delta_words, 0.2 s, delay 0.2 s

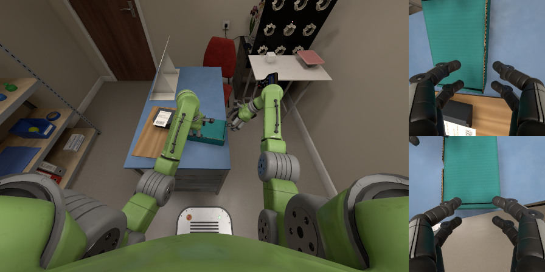R 145 597 476, -52 85 11, 20 0 98, 47, tips 18 -31 147, 18 32 147, -18 34 147, -18 -34 147. L -28 592 424, 13 97 22, -21 24 -95, 48, tips 18 32 147, 18 -33 147, -18 -29 147, -18 33 147. Base. Head 0 57. Camera 1570, 0 84 54, 100 0 0

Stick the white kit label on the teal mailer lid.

R right 5 up 17 away 33 tipnear 3 ccw 1 tipright 16 close 31t500513500i500482500m500481500r500520500 L left 88 up 17 away 37 tipaway 5 cw 5 tipright 3 close 23t500488500i500513500m500509500r500488500
